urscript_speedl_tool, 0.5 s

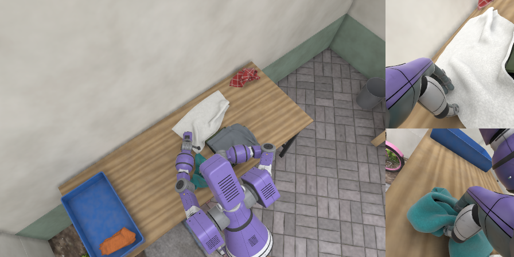R 5 1920 577, 0 100 0, -96 0 -29, 9, tips 14 38 122, 16 62 125, 5 62 125, -12 59 122. L -112 1964 843, 0 99 15, 2 15 -99, 30, tips 14 -25 124, 21 -69 126, 4 -69 126, -12 -70 121. Base. Camera 1983, -4 90 43, 100 5 0

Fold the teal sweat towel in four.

speedl(in_tool([0.009, -0.001, -0.001, 0.00, 0.00, 0.00]), a=5) # right
rq_move(255) # right
set_thumb([0.000, 0.000, 0.000]) # right
set_index([0.000, 0.000, 0.000]) # right
set_middle([0.000, 0.000, 0.000]) # right
set_ring([0.000, 0.000, 0.000]) # right
speedl(in_tool([0.000, 0.000, 0.000, 0.00, 0.00, 0.00]), a=5) # left
rq_move(132) # left
set_thumb([-0.002, 0.002, -0.002]) # left
set_index([0.000, 0.000, 0.000]) # left
set_middle([0.000, 0.000, 0.000]) # left
set_ring([0.000, 0.000, 0.000]) # left
set_base([0.000, 0.000, 0.000])
